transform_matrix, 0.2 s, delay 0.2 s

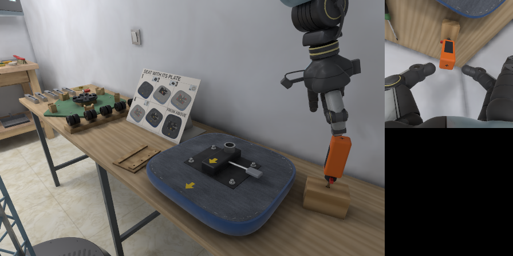R 929 -337 1037, 25 -19 -95, 59 81 0, 55, tips 0 -40 164, 30 122 159, 0 38 166, -30 122 159. Base. Camera 424 -736 1288, 28 86 -43, 95 -31 -2
matrix: -0.767 0.592 0.248 0.929 0.562 0.806 -0.186 -0.337 -0.310 -0.003 -0.951 1.037; gripper: 0.055; thumb: 0.000 -0.040 0.164; index: 0.030 0.122 0.159; middle: 0.000 0.038 0.166; ring: -0.030 0.122 0.159
base: 0.000 0.000 0.000

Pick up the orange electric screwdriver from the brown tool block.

matrix: -0.691 0.688 0.223 0.938 0.654 0.726 -0.214 -0.346 -0.309 -0.002 -0.951 0.998; thumb: 0.000 -0.041 0.163; index: 0.030 0.125 0.157; ring: -0.030 0.126 0.156
